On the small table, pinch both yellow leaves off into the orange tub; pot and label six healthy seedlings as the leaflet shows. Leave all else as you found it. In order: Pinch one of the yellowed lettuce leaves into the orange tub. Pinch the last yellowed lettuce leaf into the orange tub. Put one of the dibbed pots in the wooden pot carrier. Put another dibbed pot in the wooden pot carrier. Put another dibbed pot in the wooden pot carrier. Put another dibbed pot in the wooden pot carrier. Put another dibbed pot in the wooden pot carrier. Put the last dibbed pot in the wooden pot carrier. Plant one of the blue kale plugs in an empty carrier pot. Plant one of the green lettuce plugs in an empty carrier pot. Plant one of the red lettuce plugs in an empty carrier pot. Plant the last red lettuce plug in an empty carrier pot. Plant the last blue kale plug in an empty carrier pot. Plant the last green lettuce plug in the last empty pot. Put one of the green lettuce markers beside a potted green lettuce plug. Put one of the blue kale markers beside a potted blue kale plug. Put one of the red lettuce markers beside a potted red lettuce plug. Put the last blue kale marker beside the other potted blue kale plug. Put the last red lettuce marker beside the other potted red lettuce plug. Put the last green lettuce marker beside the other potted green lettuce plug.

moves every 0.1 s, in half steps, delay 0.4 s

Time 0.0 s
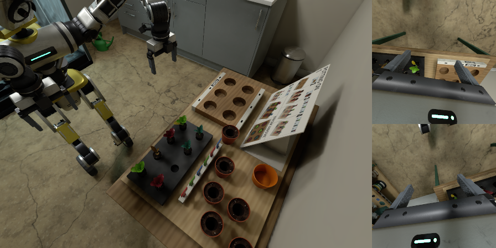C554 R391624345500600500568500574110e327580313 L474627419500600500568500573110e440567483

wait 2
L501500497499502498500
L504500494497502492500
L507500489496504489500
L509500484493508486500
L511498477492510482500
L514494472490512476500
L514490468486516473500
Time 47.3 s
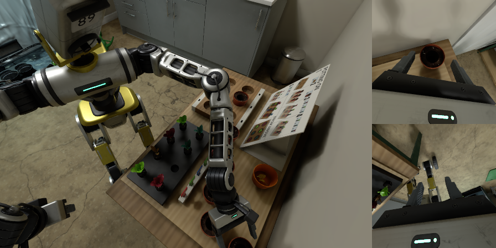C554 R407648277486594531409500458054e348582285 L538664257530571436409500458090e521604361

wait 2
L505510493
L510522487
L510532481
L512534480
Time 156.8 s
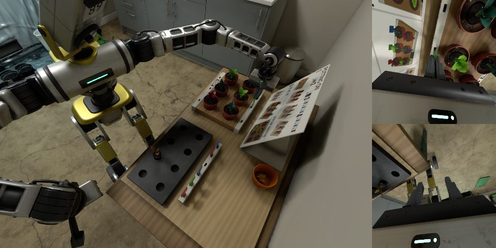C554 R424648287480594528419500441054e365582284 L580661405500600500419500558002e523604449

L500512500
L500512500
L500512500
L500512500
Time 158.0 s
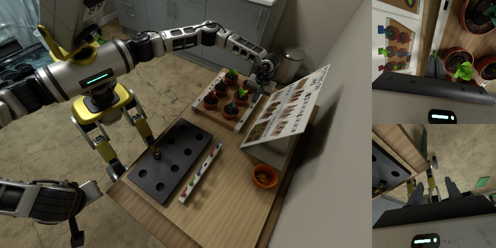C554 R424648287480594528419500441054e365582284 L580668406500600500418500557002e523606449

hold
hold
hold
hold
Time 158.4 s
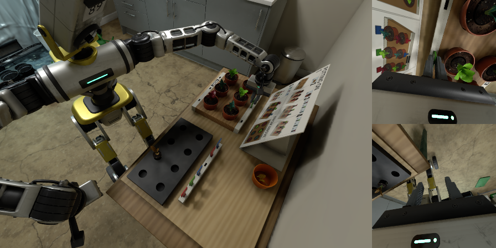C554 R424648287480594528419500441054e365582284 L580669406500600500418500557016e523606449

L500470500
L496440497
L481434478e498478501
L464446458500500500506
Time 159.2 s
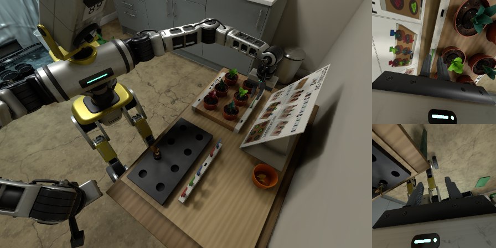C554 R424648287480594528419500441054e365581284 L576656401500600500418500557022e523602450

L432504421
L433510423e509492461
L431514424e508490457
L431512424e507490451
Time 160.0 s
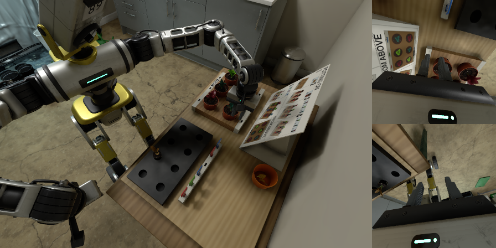C554 R424648287480594528419500441054e365581284 L547655367500600501418500557022e526599436

L465532460
L487536484
L498524496
hold
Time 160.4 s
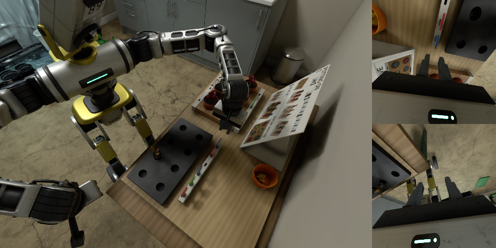C554 R424648287480594528419500441054e365581284 L534657352500600501418500557022e527599423

hold
hold
L500516500
L502534499500502500500
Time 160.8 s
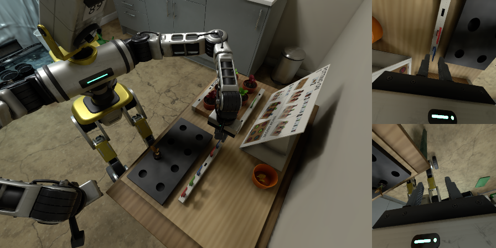C554 R424648287480594528419500441054e365581284 L532662349500600500418500557022e527601421

L502542499
L500538500
L500522500
L500506500
hold
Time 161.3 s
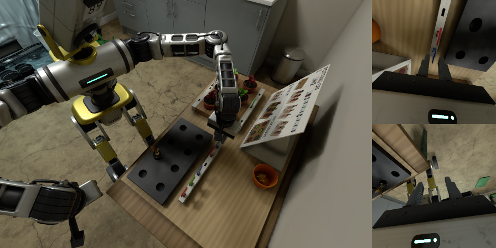C554 R424648287480594528419500441054e365581284 L532667349500600500418500558022e527603420

L500500500497500499478
hold
L500500500500500500500
hold
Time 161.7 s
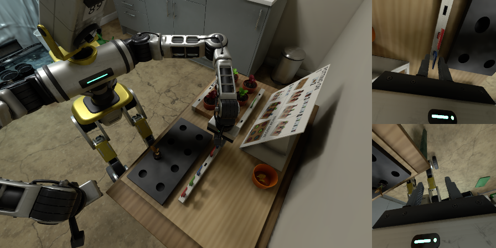C554 R424648287480594528419500441054e365581284 L532671349500600500419500558022e527604420

hold
hold
L500486500
L500468500
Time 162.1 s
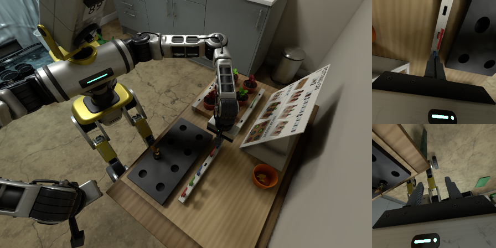C554 R424648287480594528419500441054e365581284 L532671349500600500419500558002e527604420

L500450500
L504442503e498474505
L516444516e499476519
L533454535e499482532
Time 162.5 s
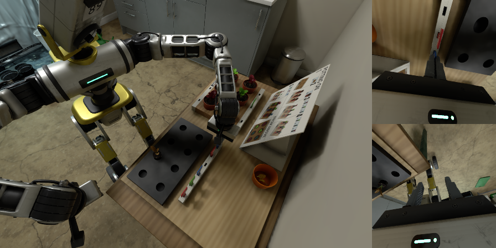C554 R424648287480594528419500441054e365581284 L532668349500600500419500558002e527603421

L549468553
L562482564
L566492567
L566498567
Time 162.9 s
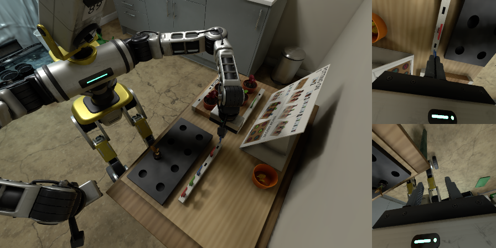C554 R424648287480594528419500441054e365581284 L536656353500600499419501558002e527598425

L567498568
L565500569
L561510562502498499500
L553520555
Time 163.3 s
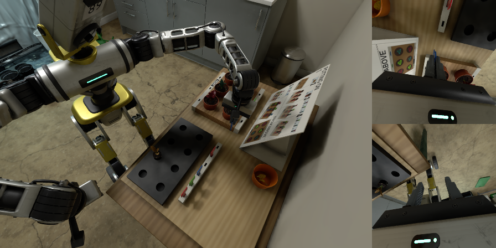C554 R424648287480594528419500441054e365581284 L549653367500600499419501558002e526599436

L534528534
L514532513500500500500
L504524503
L500514500
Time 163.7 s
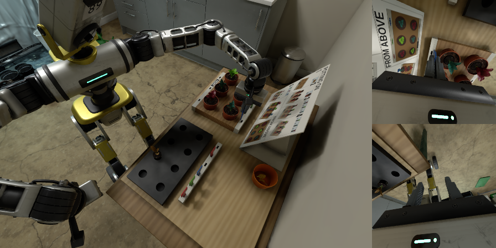C554 R424648287480594528419500441054e365581284 L562655382500600500418500557002e525602443

hold
hold
hold
hold
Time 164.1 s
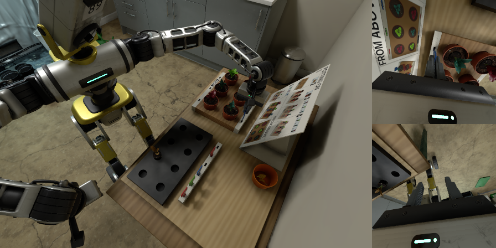C554 R424648287480594528419500441054e365581284 L564661383500600500418500557002e525603444

hold
L500502500
L500506500
L500510500
L500512500
L500512500
L500512500
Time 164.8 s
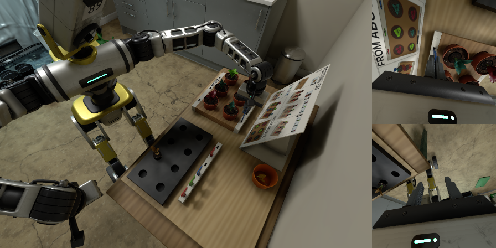C554 R424648287480594528419500441054e365581284 L564661383500600500418500557002e525603444

L500512500
L500512500
L500510500
L500510500
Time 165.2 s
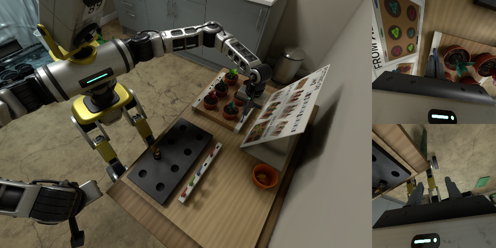C554 R424648287480594528419500441054e365581284 L564664383500600500418500557002e525604444

L500512500
L500512500
L500512500
L500508500
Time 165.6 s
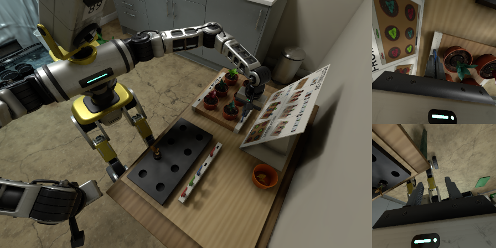C554 R424648287480594528419500441054e365581284 L564666383500600500418500557002e525605444

L500502500500502500514
hold
hold
hold
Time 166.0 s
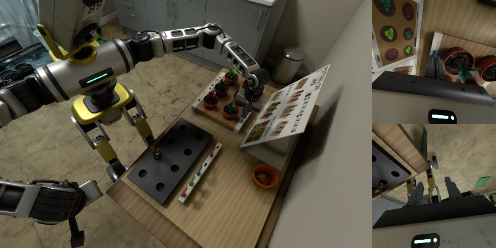C554 R424648287480594528419500441054e365581284 L564669383500600500418500557002e525605443

hold
hold
L500470500e498484501
L498440496
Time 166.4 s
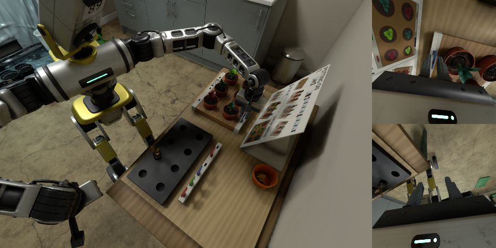C554 R424648287480594528419500441054e365581284 L564669384500600500419500558016e525605443

L483436477
L468452454500500500506
L455468434
L444478421
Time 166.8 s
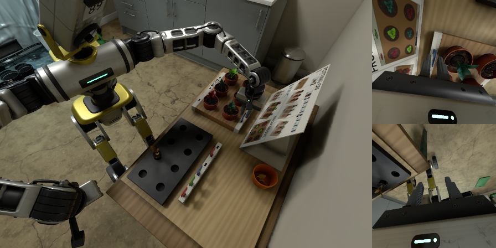C554 R424648287480594528419500441054e365581284 L564662383500600500419500558016e525603444

L437486418
L434492417
L435496419
L435500419e498486433
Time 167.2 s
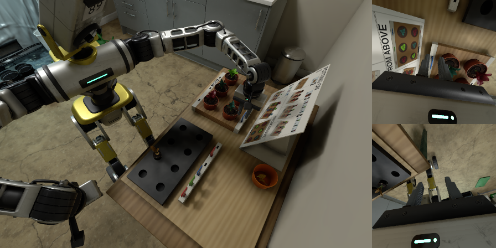C554 R424648287480594528419500441054e365581284 L555654370500600500419500558022e526600436

L434506420
L432508421500498500500
L431512424
L431514424
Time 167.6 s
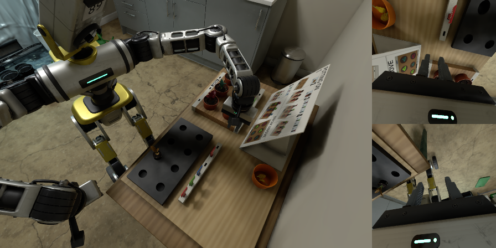C554 R424648287480594528419500441054e365581284 L541653351500600500419500558022e527598422

L431514424
L433508423498500501500
L433504423
L432500421
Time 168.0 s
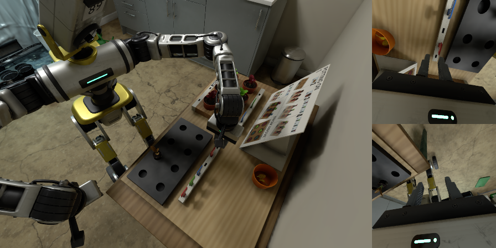C554 R424648287480594528419500441054e365581284 L526655334500600501418500557022e524597406

L432496421
L433494423
L438502427
L446516434
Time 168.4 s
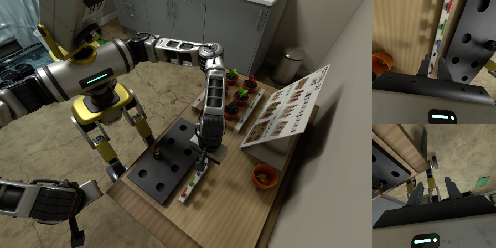C554 R424648287480594528419500441054e365581284 L512657317500600500418500557022e517598388

L465530457
L486534483
L498524496
hold
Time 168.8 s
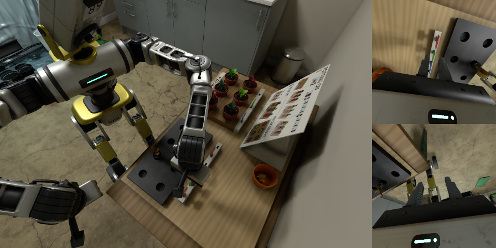C554 R424648287480594528419500441054e365581284 L498657300500600501418500557022e505600372

hold
hold
L500516500
L500534500
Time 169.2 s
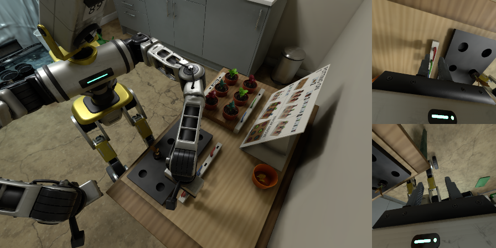C554 R424648287480594528419500441054e365581284 L496662298500600500418500557022e503603369

L500542500
L500536500
L500522500
L501508502
hold
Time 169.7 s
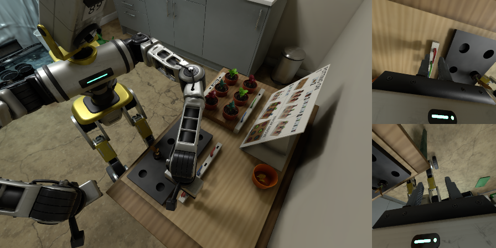C554 R424648287480594528419500441054e365581284 L496667298500600500418500557022e503606369

L500500500
hold
L500500500500500500478
hold
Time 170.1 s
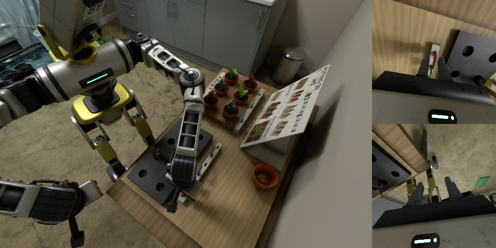C554 R424648287480594528419500441054e365581284 L496671298500600500418500557022e503607369

hold
hold
hold
hold
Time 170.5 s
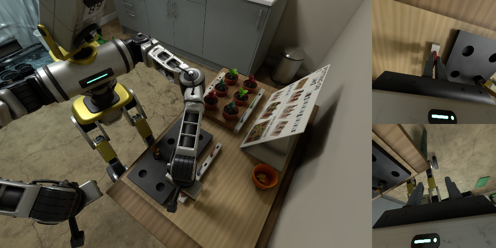C554 R424648287480594528419500441054e365581284 L496671298500600500418500557002e503607369

L500484500e499486498
L500468500e500476500
L500450500
L498442505
L493444529
L486452558
